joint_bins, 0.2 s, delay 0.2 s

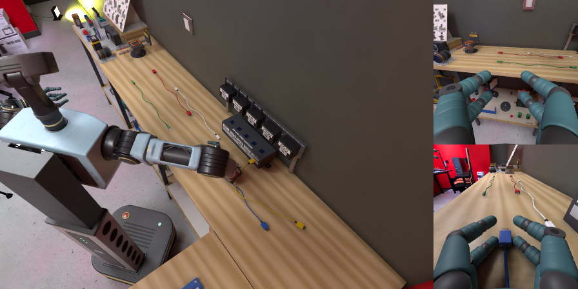R joints 16 96 -79 92 35 64 115, 360 -399 878, 66 72 -21, 74 -68 0, 23, tips 19 -21 130, 19 18 129, -19 19 130, -19 -19 130. L joints 46 119 -88 126 44 36 120, 403 365 1015, 83 -52 -21, -53 -85 0, 43, tips 19 30 131, 19 -30 131, -19 -30 131, -19 29 131. Torso joints 702. Base. Camera -351 -633 1852, 60 15 -79, 24 -97 0

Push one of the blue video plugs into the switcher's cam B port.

128 128 128 128 128 128 128 78 128 128 128 128 128 128 128 129 128 128 127 128 128 128 128 128 128 128 128 99 128 128 128 128 128 128 128 128 128 128 128 128 128 128 128 128
